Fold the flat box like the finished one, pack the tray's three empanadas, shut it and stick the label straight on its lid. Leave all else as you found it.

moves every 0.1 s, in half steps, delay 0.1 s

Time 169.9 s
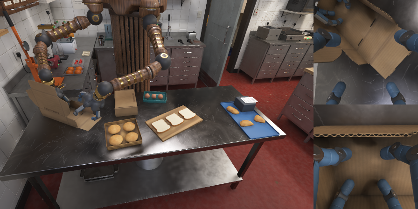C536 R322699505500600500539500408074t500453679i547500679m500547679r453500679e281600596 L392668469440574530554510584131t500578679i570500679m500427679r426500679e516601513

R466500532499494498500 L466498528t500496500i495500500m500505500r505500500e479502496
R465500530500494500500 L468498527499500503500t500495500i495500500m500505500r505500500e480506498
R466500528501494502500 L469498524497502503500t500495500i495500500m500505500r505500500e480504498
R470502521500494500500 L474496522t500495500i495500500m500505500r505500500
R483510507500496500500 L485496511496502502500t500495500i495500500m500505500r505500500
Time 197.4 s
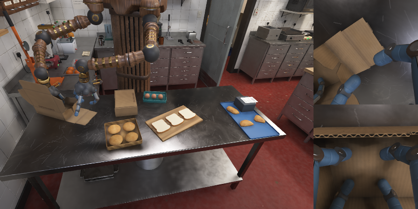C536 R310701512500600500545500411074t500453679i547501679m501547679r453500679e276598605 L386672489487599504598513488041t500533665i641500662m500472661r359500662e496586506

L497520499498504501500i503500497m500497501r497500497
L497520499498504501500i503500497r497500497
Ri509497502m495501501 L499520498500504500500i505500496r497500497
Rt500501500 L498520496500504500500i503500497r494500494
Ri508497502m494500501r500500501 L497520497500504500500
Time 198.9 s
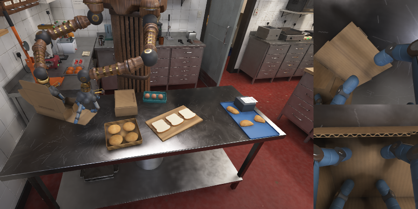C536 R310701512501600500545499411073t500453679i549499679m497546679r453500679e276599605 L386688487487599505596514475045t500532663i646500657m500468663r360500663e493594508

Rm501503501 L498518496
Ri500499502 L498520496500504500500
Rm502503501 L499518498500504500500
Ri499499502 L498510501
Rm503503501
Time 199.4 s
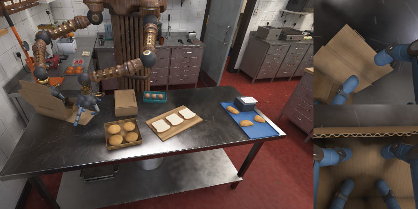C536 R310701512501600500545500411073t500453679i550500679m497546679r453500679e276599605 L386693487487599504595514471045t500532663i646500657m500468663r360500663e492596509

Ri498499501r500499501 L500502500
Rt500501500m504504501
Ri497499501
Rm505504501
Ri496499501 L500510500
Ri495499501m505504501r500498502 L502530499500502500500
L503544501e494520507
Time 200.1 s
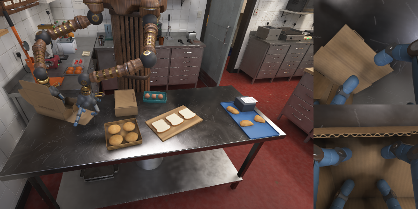C536 R310701512501600500545500411074t500453679i550500679m499547679r453501678e276599605 L386694487487599504595513471045t500532663i646500657m500468663r360500663e492597509

Ri494499501 L503546501e494518507
L500538500
Ri493499501 L498526501
L492516501
Ri492500501m502502502 L486506504
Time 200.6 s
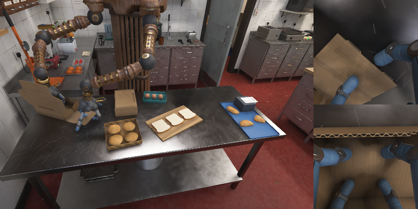C536 R310701512501600500545500411075t500453679i549500679m501547679r453500679e276599605 L386705487487599504595514471045t500532663i646500657m500468663r360500663e490602511

L483504505
Ri492500500m501502501r501498502 L483504505
Ri492500500m501502501 L485502506
Ri491500500 L487502505501500502500t500501502
L489502505502500504500
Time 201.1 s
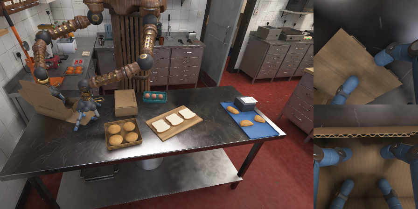C536 R311701512501600500545499411075t500453679i549499679m501547679r453500679e276599605 L383705487488599504595513471046t500533662i646500657m500468663r360500663e487603511

Rm501502501 L493498503503500507500t500498501
Ri490501499r502499501 L494494502504500514500t500497500
Rm500502500 L496490502507500521500t500496499
Rr502500501 L499486503509502527500t500495498e554520510
Ri491502499 L501484502510502528500t500494497
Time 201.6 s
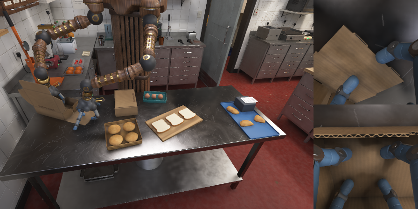C536 R311701512500600499545499411074t500454679i547499679m501547679r452499679e276599605 L382703488479598506593522471049t500536665i646500657m500468663r360500663e492605512

L498482501509500531500t500493496
Rm499501501 L496484502509498531500t500493497
Ri499501500 L494484502511500530500
Rt500499500i501501501 L491482504511500530500t500492497
Ri503500501m498501501 L491484504510500528500t500492496
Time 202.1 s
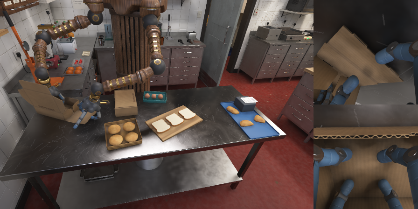C536 R311701512499600499545500411074t500454678i540500678m501548678r453500679e276598605 L383698487454588514584548474048t500535665i646500657m500468663r360500663e508613517

Ri504500502m498501502r502500501 L491484504508500523500t500492496e523532523
Rt500500501i505501502 L485490506505500517500t500493497e512522517
Ri507501502m497501502 L479494507504500514500t500496499
Ri508501502 L472498510502500510500t500500501m500498500
Ri509501503 L464500513503500507500t500503504
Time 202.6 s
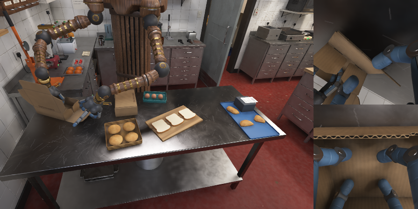C536 R311701512499600499545500411074t500453678i540500678m501547678r453499679e276598605 L382694488439577519574563477040t500527658i646500657m500468663r360500663e515620523

Ri510501503r503501501 L454502515503502507500t500508511m500495506
Ri510500503m496501502 L441504521503502507500t500515520m500493509
Rt500500501i511500503 L431506523503500507500t500520522m500495506e458514498
Ri512500503 L428508524501500508500t500534530m500493510e455514497
Ri512500503m495501502 L438488518503500512500t500515507m500499502e469516504
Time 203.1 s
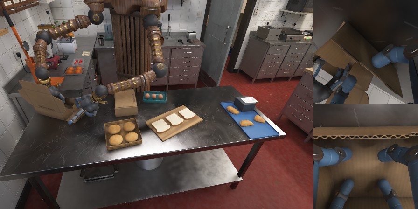C536 R311701512499600499545499411074t500454678i543500678m501547679r453500679e277599605 L372692491435573521570568478055t500535670i646500657m500460670r360500663e508622523

Rt500499502i512500503 L449470518506500519500t500510505m500494507e479524513
Rm493500502 L448464520506500519500t500488490m500506493e479520511
Rt500498502i511499503m492500502r500501500 L445464519502498510500t500490493m500499500e471502497
Rr500501500 L473476509498498501500t500493497m500495503e488490492
Rm492500501 L531494491498500494500t500504502m500486507r493500494e523490497
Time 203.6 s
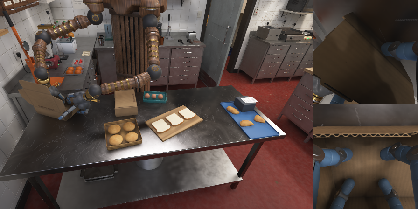C536 R310701512499600499546500411073t500455679i547501678m503547679r455500679e276598605 L356685496427565523562576481068t500548674i646500657m500460672r360500663e501625523

Rt500497501m491500501 L576498474498500490500t500505502m500488504r493500493e551486498
Ri508498503r500501500 L597490467496500486500t500506502r496500496e562472493
Rm490500501r499502500 L598478469495500483500t500504502r497500497e559456486
Ri507498503 L589462473495502478500t500502502r497500497e552438478
Rt500496501 L561438480493502473500r497500497e528418464
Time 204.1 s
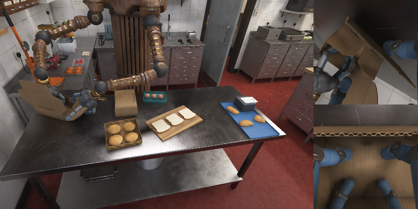C536 R310701511500600500546500411073t500454679i548501679m500546679r454499679e276598605 L375682490434573520569569479090t500555677i646500657m500446679r358500662e514618521

L527412491490502467500r497500497e493392449
Ri506498503m496502502 L504422498492500471500r497500497
Rt500496502 L496460502r497500497
Rm498503502r498502501 L496492502500502496500
Ri505498503m499503501 Lr497500497
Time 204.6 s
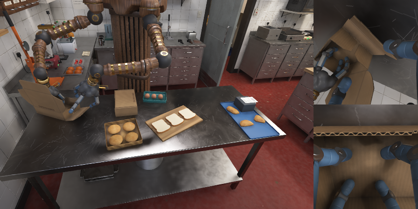C536 R310701511501600500546499411072t500454678i549500679m495545679r454500678e276599605 L384666487452586514583550475090t500555679i646500657m500445679r360500663e516598512

Rm500503502r498502502 Lr497500497
Ri504498503m501504502r497502502 Lt500502501i498500501m500497501r498500498
Rm502504502 Lt500516504i490500508m500484504r505500503
Rt500495502m503504502 Lt500531504i478500515m500465504r514500508
Ri503498503m503505502 Lt500542501i470500518m500459501r520500511
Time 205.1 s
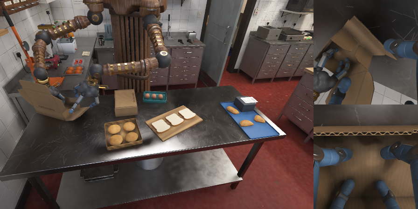C536 R310701511501600500545500411072t500454679i549500679m495545679r455500678e276599605 L384666487452586515582550474099t500560680i643500660m500441680r365500667e515597512

Rm504505502r496501502 Lt500537497i473500514m500461496r514500506
Rm505505502 Lt500523496
Ri502498503m506505502 Lt500511497r503500499
Rt500494502m507506502r495501502 Lt500505499r503500500
Rm507506502 Lt500502499
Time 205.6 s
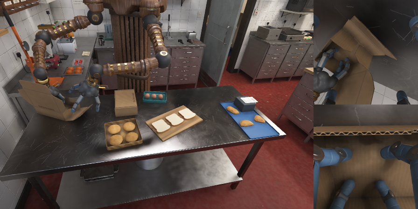C536 R310701511501600500545500411072t500454679i549500679m496546679r455500678e276599605 L384666487452586515582550474195t500608679i611500678m500392679r387500678e515597512

Ri501498502m507506502
Rr494501502 Lt500491500i494500500m500505500r507500500
Lt500487500i488500500m500511500r512500500
Ri500498502 Li488500500m500511500
Rt500494502 Lt500492500i488500500m500511500r510500500
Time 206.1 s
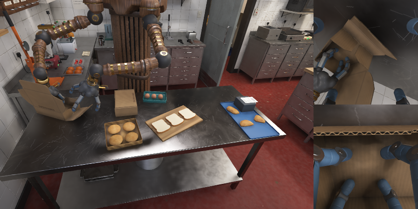C536 R310701511501600500545500411074t500454679i548500679m501547679r454500678e276599605 L384666487452586515582550474181t500600679i601500679m500399679r399500679e515597512

Lt500495500i488500500m500511500r511500500
Ri500498502r494501503 Lt500495500i488500500m500511500r511500500
Lt500495500i488500500m500511500r510500500
Lt500493500i488500500m500511500r511500500
Rt500495501m502503501 Lt500492500i488500500m500511500r511500500
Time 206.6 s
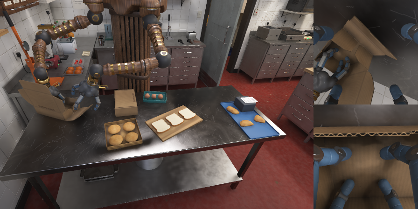C536 R311701511500600500545500411076t500452679i547500679m502548679r453500679e276599605 L384666487452586515582550474155t500590679i583500679m500415679r414500679e515597512

Rm501503501r494500502 Lt500492500i488500500m500511500r511500500
Rt500496501i500498501 Lt500491500i488500500m500511500r511500500
Rt500497501m500502501 L498500501t500491500i488500500m500511500r511500500
Lt500491500i488500500m500512500r512500500
Rt500498501 Lt500491500i488500500m500512500r512500500
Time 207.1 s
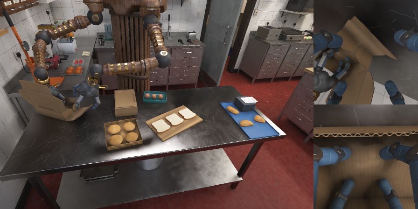C536 R311701511500600500545500411077t500451679i547500679m502548679r453500679e276599605 L384666487452586515582550474125t500577679i565500679m500432679r431500679e515597512

Rm499502501 Lt500490500i488500500m500512500r512500500
Rt500499501 Lt500488500i488500500m500512500r513500500
Rm499501501 Lt500488500i488500500m500513500r513500500
Rt500500501 Lt500488500i488500500m500513500r513500500
Rm498501501 Lt500488500i488500500m500513500r513500500
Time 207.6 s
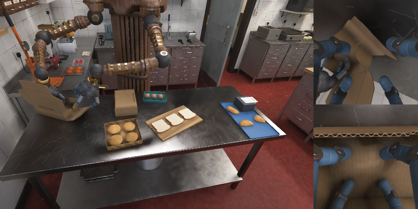C536 R311701512500600500545500411077t500452679i547500679m502548679r453500679e276599605 L384666487452586515582550474090t500560679i548500679m500450679r450500679e515597512

Lt500487500i494500500m500506500r506500500
Rm498500501 Lt500487500i495500500m500506500r507500500
Rt500501500m497500501 Lt500488500i498500500
Lt500494498i489500496m500513496r513500496
Rm497499501r495500502 Lt500498500i499500500m500502500r502500500
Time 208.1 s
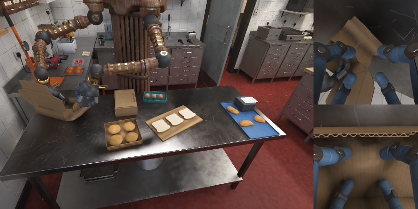C536 R311701512500600500545500411077t500452679i547500679m501548679r453500679e276599605 L384666487452586515582550474059t500540679i538500679m500461679r461500679e515597512

L502504499502496499500t500498500m500499500r499500500
Rt500502500m496499501 L506510498504490500500
L510514498506486499500
Rm496498501 L514516496508484499500
Rt500503500 L514516496509484501500i501500500
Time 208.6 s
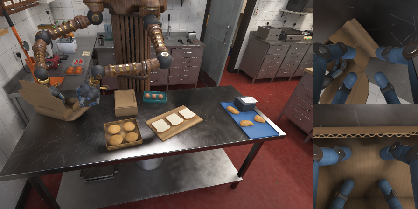C536 R311701512500600500546500411077t500452679i547500679m501548679r453500679e276599605 L386668487451586514584551483056t500537679i537500679m500462679r462500679e517599513

Rm495498501 L512516497509484501500
Rr496501502 L510516498509486501500
Rt500504500 L509514496507486501500e511508506
Rm495497500 L511514495506484499500
Ri501498501 L512514497508484499500
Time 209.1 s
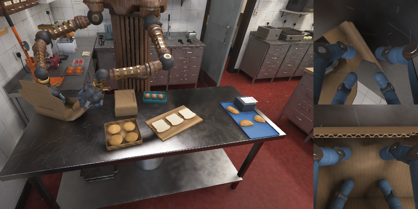C536 R311701512500600500546500411077t500452679i547500679m501548679r453500679e276599605 L390672486448584514585552500056t500537679i538500679m500462679r462500679e521603516

Rt500504500 L512516497509484501500
Rt500504500m495497501 L511516495509486501500
Rt500504500 L512516497508486499500
Ri501497502r496500502 L512516497506484499500
Rm498499501 L512516497507484501500
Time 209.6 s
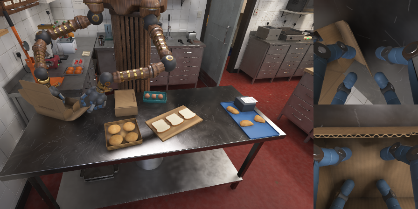C536 R311701512500600500545500411074t500453679i547501679m498546679r453501679e276599605 L394676485446583513584552517056t500537679i538500679m500462679r462500679e525606518

Ri501496502r496499502 L512516497509484501500
Rt500504500 L510516498508486499500
Rm500501501 L509514496508486499500e509506507
Rt500505499i501496501 L511514495509484501500e510506509
Rm501501501 L512514497507484501500
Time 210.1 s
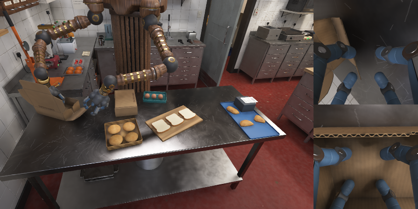C536 R311701512500600500545500411073t500453679i547501679m497545679r453501679e276599605 L397680484444582511580550533056t500537679i538500679m500462679r462500679e528610521

Rm501502501 L510520498506486499500
Rm502502501r496498502 L508526499507488501500
Rm502503501 L500536500506492504500
Rm503503501 L494550502504496505500
Ri500496502 L483552507502500506500e484534513
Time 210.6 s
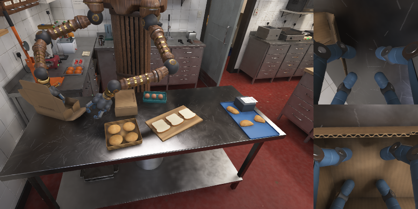C536 R310701512500600500545500411072t500454679i547500678m498545678r453501679e277598605 L399688483441580510575549545056t500537679i538500679m500462679r462500679e531615525

Rm503504502 L473540509503500507500e480528509
Ri500495502m504504502 L464520513503500507500
Rr496497502 L460496519501500506500
Rt500503500m505505502 L460480519501500506500
L460476517
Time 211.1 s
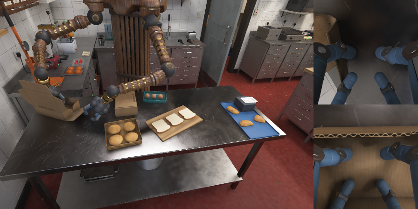C536 R310701512500600500545500411071t500454679i547500679m498545679r453501679e277598605 L391693486436576512571553546056t500537679i538500679m499462679r462500679e526622528

Rt500502500m505506502 L454488520499500498500m501500500
L446504521497500493500e456484473
L441512519497500488500
Rr496496503 L440512517497498488500m501500500
Ri499495502m503506502 L442498518
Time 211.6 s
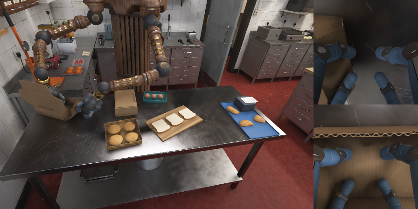C536 R310701512500600500545500411073t500454679i547500679m501546679r453501679e277599605 L378693491440579511574550546055t500537679i538500679m500462679r462500679e517620523

L451476517500500504500
Rt500502499r496496502 L460458513503502512500e488500497
L469446509504502514500m502499501e497498497
Rm501505501 L471446508504502514500m500499500e497496497
Rt500499500 L465454510504502509500i501498500
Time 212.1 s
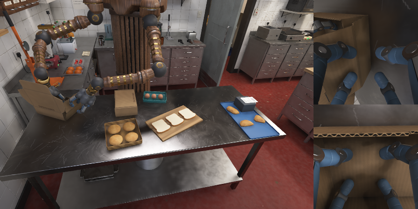C536 R311701511500600499545499411072t500455678i547499679m501547679r453499679e276599605 L366683495435575513570554546055t500537679i537501679m500463679r462500679e510619521

Ri500497502 L458472514502500506500i502498500m500499500
Rt500498501r497498503 L456498514i502498501
Ri500498502m500504502 L462518512
Rt500497501r497499503 L471532508i502500501
Rm499503501 L483538505
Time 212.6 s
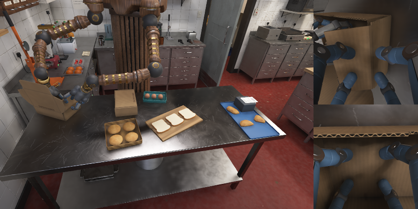C536 R311701511500600499545499411073t500455678i547499679m502548679r453499679e276599605 L356680498432572514569556547056t500537679i538499679m500462679r462500679e503619520

Rt500496501i500499502r497499502 L493540503497500499500e486510504
L498532501497500497500
Rt500496501m498503501 L500518500i499505500
Rt500496501m498502501r498500502 Li498506500
Rt500495501i501499502
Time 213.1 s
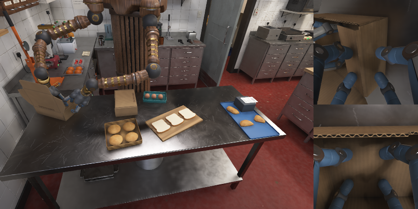C536 R311701511500600499545499411074t500455678i546499679m501548679r452499679e276599605 L355686499432572514569556547056t500537679i540496679m500462679r462500679e500622521

Rt500495502i501500502 Li497507500
Rm497502501 Li497508500
Rm497501501 Li497508499
Rr498501502 Li497508499
Rt500495502i501500502
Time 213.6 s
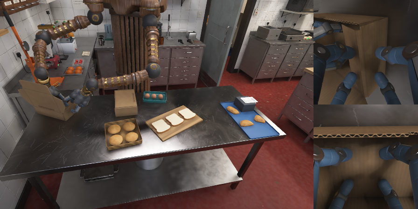C536 R311701511500600499545499411075t500454679i546499679m501548679r452499679e276599605 L354686499432572514569556547056t500537679i538499679m500462679r462500679e500622521

Rm496500501r499501502 Li499507500
Rt500494502
Ri502501502
Rm496499500
Rr499502502 Li500504500
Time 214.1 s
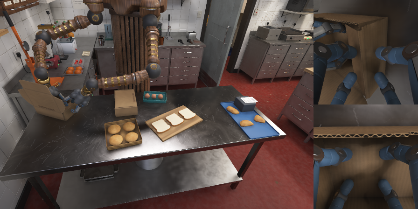C536 R311701511500600499545499411075t500454679i546499679m501548679r452499679e276599605 L355686499432572514569556547056t500537679i537502678m500462679r462500679e500622521

Rm495499500 L498508501498500496500i500503500
Rt500493502 L496516502497500488500i500503501
Ri502501502m497499500 L493524505493498479500i500502501
Rr500502502 L490522507490498472500
L489522505490498465500
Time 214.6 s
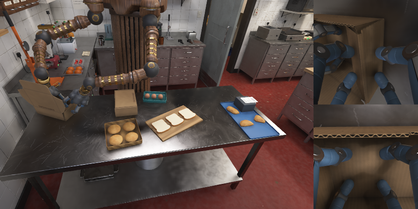C536 R311701512500600499545499411074t500454679i547500679m499547679r453500679e276599605 L354689499440579511574550546056t500537679i541498680m500462679r462500679e496619519

Rt500493502i502501502 L490522502491496463500i495507499
Rm499499501 L490520502491496463500i495507498e417448479
L491514504493498464500i496505498e413448485
Rm499499501 L490512502493498464500
Rm500499500 L490514502493498464500i497503499
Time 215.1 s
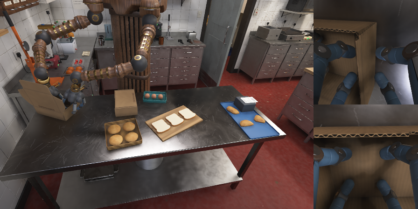C536 R311701511500600499545499411075t500453679i547500679m499547679r453500679e276599605 L352694500468595504585526546056t500537679i537502679m500462679r462500679e477606513

L493516503496500465500
L494518501496500465500i498502500
Rm500498500 L496518500495500467500i498502500
L498512501496500480500
Rm500498500 Li497502499
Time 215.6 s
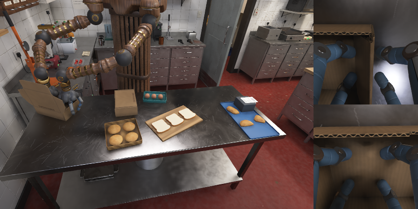C536 R310701512500600499545500411075t500453679i548500679m499547679r454500679e276598605 L351698501498600501589501546056t500537679i538501679m500462679r462500679e452599517

Ri500501502 L504504498
Rm501498500r498501501
hold
Lt500498500i499501500m500502500r503500500
L506504498t500495500i499500500m500504500r505500500
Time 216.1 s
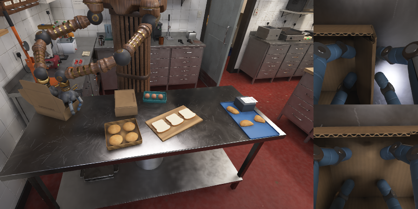C536 R310701512500600500545500411075t500453679i548500679m499547679r454500679e277598605 L351698501500600500589500546056t500537679i538501679m500462679r462500679e449599518

Rr498500502 L507504497i500499500m500505500r505500500
Rt500495502 L509502496t500495500m499500500r505500500
Ri499501502 L509502496t500495500r505500500
Rm502498501r497500502 L509504496t500495500r505500500
L511504495t500495500r505500500
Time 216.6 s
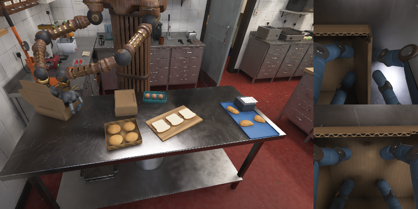C536 R310701512500600500545500411074t500453679i548500679m499547679r454500679e277598605 L352698500500600500589500546049t500530679i540498679m502461680r469500679e451599517

Lt500495500r506500499
Rm502499500 L507504497t500495500i498502499r506500500
Rt500496501 L506504498t500495500r505500500
L506506498t500495500r505500500
Rm503499500 Lt500495500i499503500r505500500e497496499
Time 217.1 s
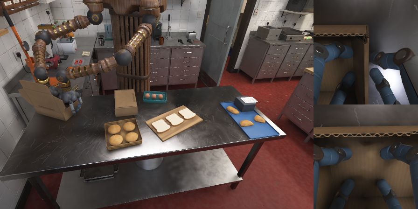C536 R310701512501600500545500411074t500453679i548500679m499547679r454500679e277599605 L352698500500600500589500546042t500522679i541497679m503460680r477500679e451599517

Lt500495500r505500500
Ri498501501 L506504498499500498500t500495500r505500500
Lt500499500r506500500
Rr496499502 Lr506500500
L504504498t500493497i491502497m497510497r508500496
